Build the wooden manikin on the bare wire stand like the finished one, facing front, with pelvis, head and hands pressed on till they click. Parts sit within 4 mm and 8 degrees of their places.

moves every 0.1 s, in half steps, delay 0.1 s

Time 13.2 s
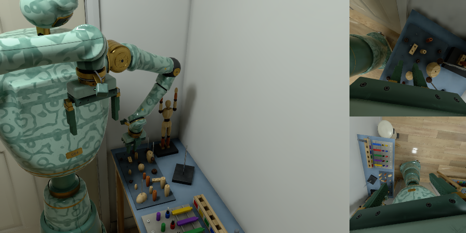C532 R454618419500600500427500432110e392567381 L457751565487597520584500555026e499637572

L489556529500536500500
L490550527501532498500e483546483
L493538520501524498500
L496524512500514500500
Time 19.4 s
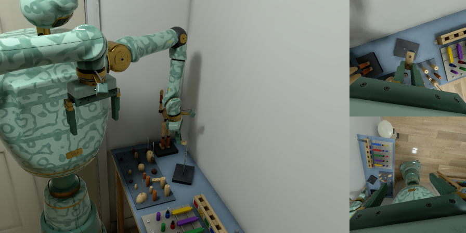C532 R454618420500600500427500432110e392567382 L518725557524597496484500401017e505601575

hold
hold
hold
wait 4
L507502510
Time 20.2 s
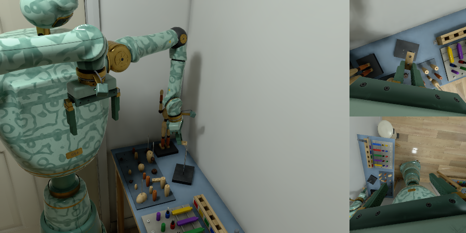C532 R454618419500600500427500432110e392567382 L519725557524597496483500401017e505601575

L515506520
L515510520
L511510515
L506510509
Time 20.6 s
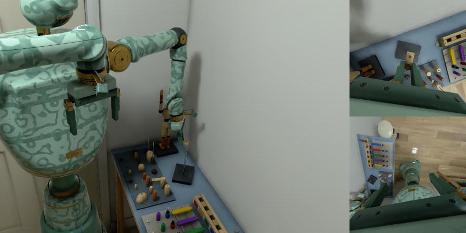C532 R454618420500600500427500432110e392567382 L521726560524597496483500401017e505602575

L500512503
L500514500
L500514500
hold
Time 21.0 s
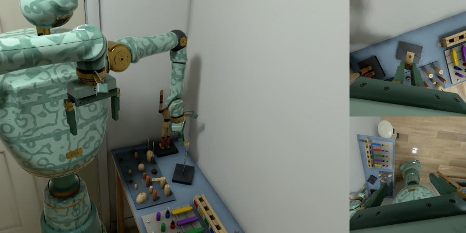C532 R454618419500600500427500432110e392567382 L522729561524597496483500401017e505605575

L500502500
hold
hold
L498512499
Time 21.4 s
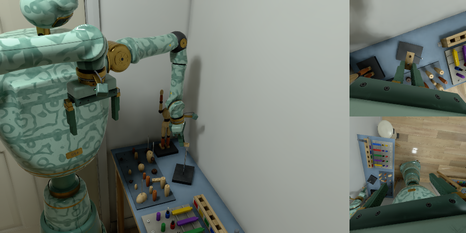C532 R454618419500600500427500432110e392567382 L522730561524597496483500401017e505605575

L500528500
L499550502
L499568502
L500580500500500500500
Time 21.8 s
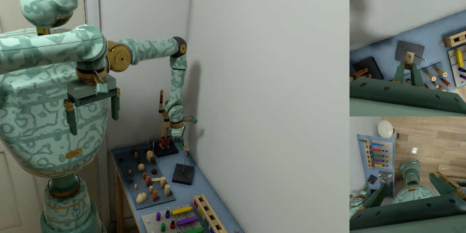C532 R454618419500600500427500432110e392567382 L522740561524597496483500401017e505615574

L500582500
L498582499
L498580499
L500578500
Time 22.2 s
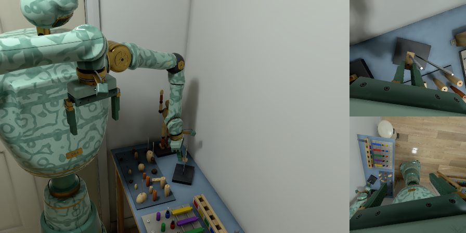C532 R454618420500600500427500432110e392567382 L522758561524597496483500401017e503633571

L499572502
L500552500
L499530502
L500512500
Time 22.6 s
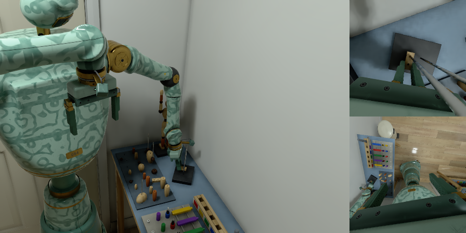C532 R454618420500600500427500432110e392567382 L522770561524597496483500401017e499644567

L498504499
hold
hold
L500500500500500500510
L500500500500500500506
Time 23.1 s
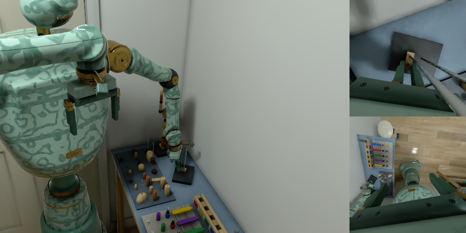C532 R454618419500600500427500432110e392567382 L522770561524597496483500401017e499645567

hold
L500500500
hold
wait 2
L497484500
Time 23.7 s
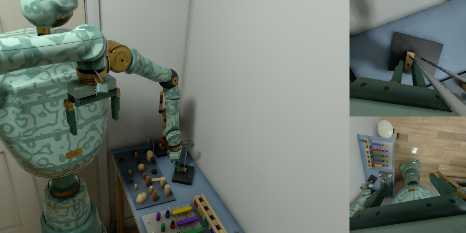C532 R454618419500600500427500432110e392567382 L522770561524597496483500401023e499645567

L494466498500502500529
L479452488500514500500
L457448477498526499500
L443458469498534499500
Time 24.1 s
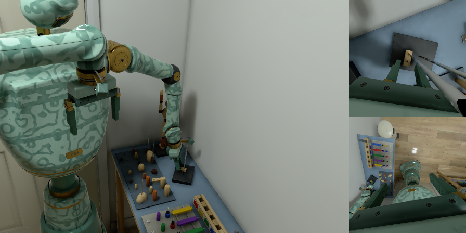C532 R454618419499600500427500432110e392567382 L519763559524597494476500403052e502636571

L440470467500538497500
L444482468500540497500
L454490472498540499500
L463498473498540499500
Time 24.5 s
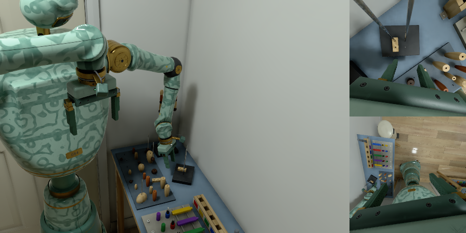C532 R454618419500600500427500432110e392567382 L507757553523597488451500413052e502633572

L467500477498540499500
L470504476498538499500
L473506479498538499500
L477508481498540499500
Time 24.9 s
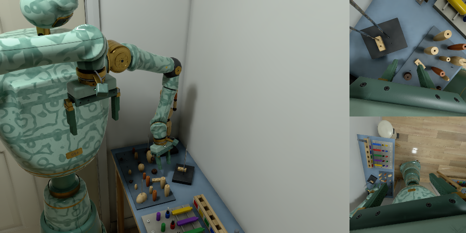C532 R454618419500600500427500432110e392567382 L500758548518596481428500431052e501635572

L480510483498540499500
L480512483498538499500e504512488
L481512482498538499500
L484512484498538499500
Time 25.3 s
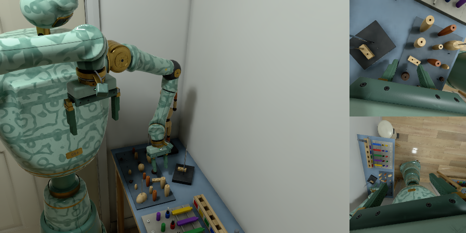C532 R454618420500600500427500432110e392567381 L496760544513596475411500454052e502637570

L485512487498534499500
L488508489498526499500
L495506494500516500500
L497502498500508500500
